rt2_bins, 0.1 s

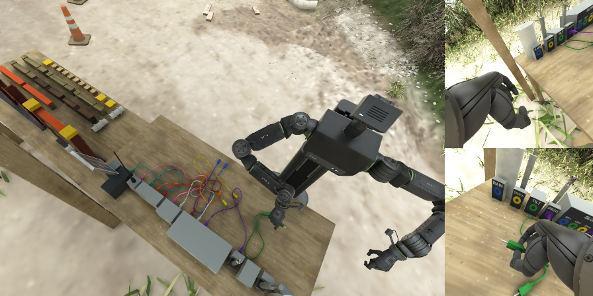R 452 -30 95, -11 34 -94, 99 -8 -15, 3, tips 14 28 90, 15 49 91, 5 38 53, -9 36 47, -18 35 43. L 388 350 173, -2 -26 -97, -100 9 0, 15, tips 14 -20 90, 14 -59 91, 5 -36 62, -8 -34 55, -18 -33 50. Base. Camera 863 -221 1182, -48 -23 -85, -56 83 9

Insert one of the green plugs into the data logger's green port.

0 134 120 127 129 130 114 255 128 128 128 128 128 128 128 128 128 128 128 128 128 128 128 128 128 128 128 128 128 206 128 128 128 128 128 128 128 128 128 128 128 128 128 128 128 128 128 128
